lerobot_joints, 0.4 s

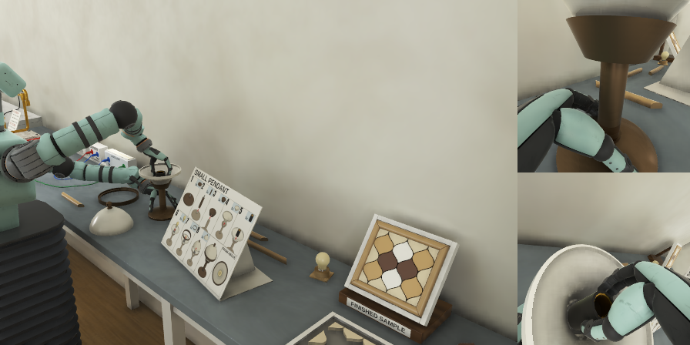R joints 113 46 -111 96 -130 100 -83, 540 -178 175, 0 -1 -100, 55 -83 1, 41, tips 13 13 104, 18 66 105, 4 66 106. L joints 59 1 -43 44 100 -41 9, 537 -178 27, -33 -70 -64, -86 49 -10, 81, tips 15 9 103, 18 -89 104, 3 -90 105. Torso joints 283. Base. Camera -429 -1727 845, 65 67 -35, 72 -70 0
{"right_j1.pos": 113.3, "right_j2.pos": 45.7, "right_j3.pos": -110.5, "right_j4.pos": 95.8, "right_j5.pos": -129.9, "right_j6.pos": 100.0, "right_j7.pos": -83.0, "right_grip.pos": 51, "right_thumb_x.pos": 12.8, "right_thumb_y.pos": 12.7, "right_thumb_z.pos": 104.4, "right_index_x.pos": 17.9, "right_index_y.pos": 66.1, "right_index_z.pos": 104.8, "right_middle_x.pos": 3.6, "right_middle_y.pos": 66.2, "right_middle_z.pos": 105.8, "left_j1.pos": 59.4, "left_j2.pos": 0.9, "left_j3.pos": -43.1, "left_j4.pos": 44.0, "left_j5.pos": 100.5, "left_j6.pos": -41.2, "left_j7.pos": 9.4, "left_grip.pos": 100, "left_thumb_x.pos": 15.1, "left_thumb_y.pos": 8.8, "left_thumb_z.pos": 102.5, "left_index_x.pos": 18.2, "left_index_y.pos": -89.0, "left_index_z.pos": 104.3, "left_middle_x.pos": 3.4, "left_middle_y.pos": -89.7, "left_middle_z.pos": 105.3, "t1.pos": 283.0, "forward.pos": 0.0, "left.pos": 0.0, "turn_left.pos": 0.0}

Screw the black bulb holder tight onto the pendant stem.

{"right_j1.pos": 109.7, "right_j2.pos": 61.6, "right_j3.pos": -108.2, "right_j4.pos": 109.3, "right_j5.pos": -134.2, "right_j6.pos": 66.0, "right_j7.pos": -109.0, "right_grip.pos": 51, "right_thumb_x.pos": 12.6, "right_thumb_y.pos": 12.6, "right_thumb_z.pos": 104.4, "right_index_x.pos": 17.9, "right_index_y.pos": 66.2, "right_index_z.pos": 104.8, "right_middle_x.pos": 3.7, "right_middle_y.pos": 66.0, "right_middle_z.pos": 105.8, "left_j1.pos": 59.6, "left_j2.pos": 0.4, "left_j3.pos": -43.0, "left_j4.pos": 42.6, "left_j5.pos": 100.7, "left_j6.pos": -41.6, "left_j7.pos": 8.9, "left_grip.pos": 88, "left_thumb_x.pos": 10.1, "left_thumb_y.pos": 5.7, "left_thumb_z.pos": 102.8, "left_index_x.pos": 18.2, "left_index_y.pos": -89.1, "left_index_z.pos": 104.6, "left_middle_x.pos": -0.6, "left_middle_y.pos": -81.7, "left_middle_z.pos": 106.5, "t1.pos": 282.6, "forward.pos": 0.0, "left.pos": 0.2, "turn_left.pos": 0.0}
